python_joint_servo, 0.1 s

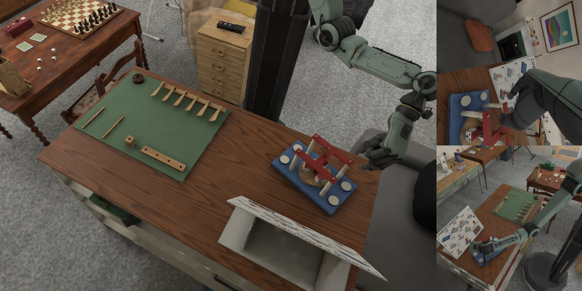R joints -54 43 59 -44 -87 26, 598 461 1101, 12 -49 -86, 97 25 -1, 24, tips 20 26 148, 20 87 150, 8 52 89, -13 48 79. Torso joints 835. Base. Camera 1226 194 1851, -53 -20 -82, -38 92 2
arm.servo_j([-0.951, 0.748, 1.029, -0.767, -1.517, 0.450])
arm.gripper.move(0.024)
arm.move_thumb(0.020, 0.026, 0.148)
arm.move_index(0.020, 0.087, 0.150)
arm.move_middle(0.008, 0.052, 0.089)
arm.move_ring(-0.013, 0.048, 0.079)
torso.move(0.835)
base.move(0.000, 0.000, 0.000)

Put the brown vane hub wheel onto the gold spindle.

arm.servo_j([-0.927, 0.664, 1.235, -0.754, -1.594, 0.360])
arm.gripper.move(0.020)
arm.move_thumb(0.019, 0.029, 0.148)
arm.move_index(0.020, 0.084, 0.150)
arm.move_middle(0.007, 0.053, 0.089)
arm.move_ring(-0.013, 0.048, 0.080)
